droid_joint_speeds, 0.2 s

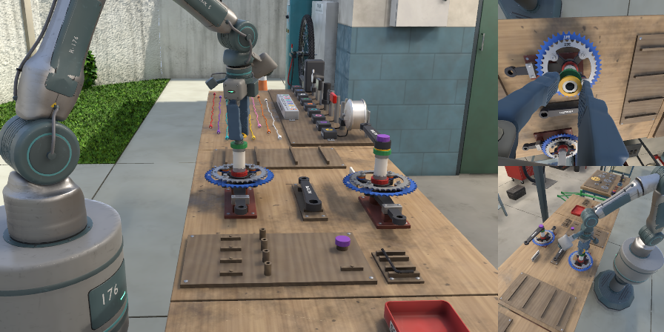R joints -54 18 107 5 49 54, 322 433 171, 1 12 -99, 5 99 12, 37. Torso joints 159. Base. Camera 680 -838 513, -24 92 -32, 97 26 0

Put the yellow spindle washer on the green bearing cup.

[0.00, -0.02, 0.02, 0.00, -0.01, 0.00, 0.62, 0.000, 0.000, 0.000, 0.00]
